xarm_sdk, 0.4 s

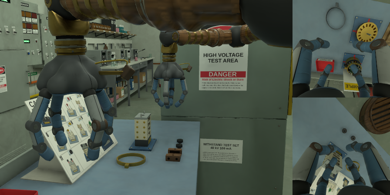R 623 -209 1024, 1 0 -100, -17 98 0, 43, tips 0 -31 179, 33 0 179, 0 32 179, -32 0 179. L 539 541 1079, 0 0 -100, -93 37 0, 99, tips 0 59 179, 60 0 179, 0 -59 179, -59 0 179. Camera 155 1022 1274, 42 -89 -17, -91 -42 -2
right.set_servo_cartesian([623.1, -208.6, 1024.2, -179.8, 0.3, -169.9])
right.set_gripper_position(186)
right.move_thumb(0.0, -30.6, 179.3)
right.move_index(33.4, -0.4, 178.8)
right.move_middle(-0.4, 31.7, 179.2)
right.move_ring(-31.6, -0.2, 179.1)
left.set_servo_cartesian([538.8, 540.7, 1079.0, 179.9, -0.1, -112.0])
left.set_gripper_position(431)
left.move_thumb(0.0, 59.2, 179.0)
left.move_index(59.7, 0.0, 178.9)
left.move_middle(0.0, -59.4, 179.0)
left.move_ring(-59.2, 0.0, 178.9)

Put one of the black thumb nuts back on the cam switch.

right.set_servo_cartesian([589.1, -229.4, 954.6, -180.0, 0.2, -139.4])
right.set_gripper_position(173)
right.move_thumb(0.0, -29.2, 178.3)
right.move_index(30.9, -0.4, 178.4)
right.move_middle(-0.4, 29.2, 178.8)
right.move_ring(-29.1, -0.2, 178.7)
left.set_servo_cartesian([539.0, 541.1, 1079.0, 179.9, -0.1, -112.0])
left.set_gripper_position(433)
left.move_thumb(0.0, 59.5, 179.1)
left.move_index(60.1, 0.0, 179.0)
left.move_middle(0.0, -59.8, 179.0)
left.move_ring(-59.5, 0.0, 179.0)
